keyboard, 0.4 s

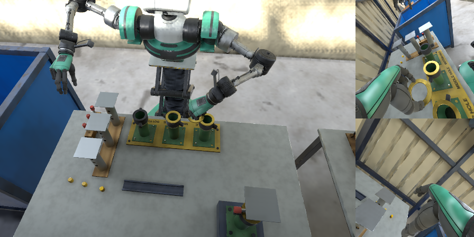R -477 683 663, -2 88 -47, -3 -48 -88, 94, tips 15 -8 124, 24 101 125, 6 102 125, -10 40 66, -21 39 60. L 71 795 593, 0 100 9, 99 -1 16, 36, tips 14 -12 125, 15 -80 125, 6 -46 62, -11 -43 56, -22 -42 51. Base. Camera 1074, -1 81 58, 100 1 0

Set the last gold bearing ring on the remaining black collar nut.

L> a91 r7 w22 i1 e8 x15
